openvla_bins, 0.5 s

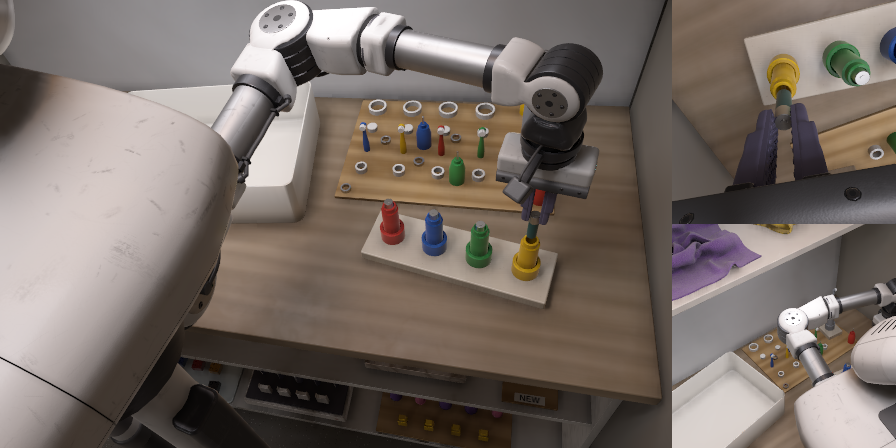R 278 -16 761, 16 60 78, -90 -23 36, 13. Base. Camera 800, -16 -60 -78

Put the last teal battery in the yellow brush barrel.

130 133 135 127 129 127 0 128 128 128
